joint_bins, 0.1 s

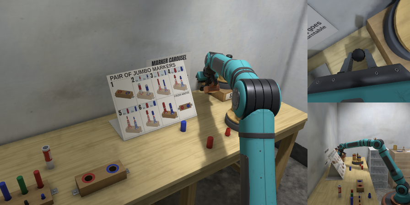R joints 34 28 74 9 50 162, 876 -525 871, 44 -16 -88, -34 -94 0, 34. Camera -35 424 1483, 73 -48 -49, -55 -83 0

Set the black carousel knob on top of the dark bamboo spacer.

131 122 133 129 130 125 57
